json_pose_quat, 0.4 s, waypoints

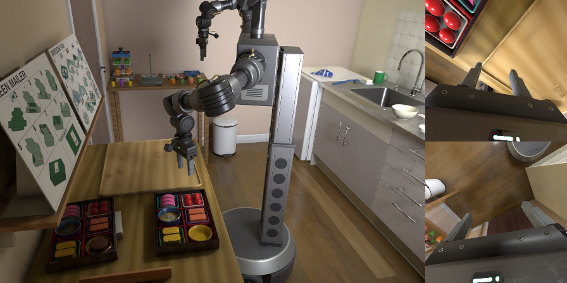R 364 -482 348, 0 0 -100, 0 100 0, 110. L 304 452 84, -4 -3 -100, 71 -70 0, 61. Base. Camera 79 1567 753, 9 -90 -43, -99 -11 2
{"right": {"position": [0.364, -0.482, 0.348], "rotation": [0.000, 0.000, -1.000, 0.001], "gripper": 0.110}, "left": {"position": [0.304, 0.452, 0.084], "rotation": [0.007, 0.922, 0.387, -0.023], "gripper": 0.061}, "base": [0.000, 0.000, 0.000]}

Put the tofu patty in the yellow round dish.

{"right": {"position": [0.365, -0.483, 0.348], "rotation": [0.000, 0.000, -1.000, 0.000]}, "left": {"position": [0.347, 0.286, 0.084], "rotation": [0.011, 0.978, 0.199, -0.059]}}
